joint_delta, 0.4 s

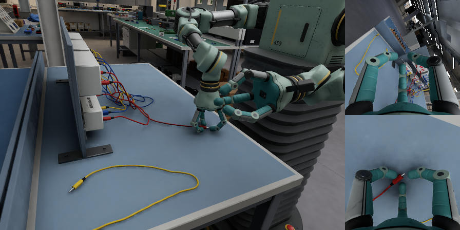R joints 85 7 -107 91 -116 84 167, 444 38 1, -6 3 -100, 29 96 1, 26, tips 0 -21 133, 18 10 133, -18 11 133. L joints 93 59 -123 133 0 -82 -44, 570 245 214, 98 -14 -10, 10 -1 99, 26, tips 0 21 147, 18 -10 146, -18 -10 147. Torso joints 400. Base. Camera 861 564 384, -42 -79 -46, -90 43 8

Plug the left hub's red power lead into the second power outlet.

R499500500499499499500484t500508500i492495500m508495500 L500500500500500500500501t500500500i500500500m500500500
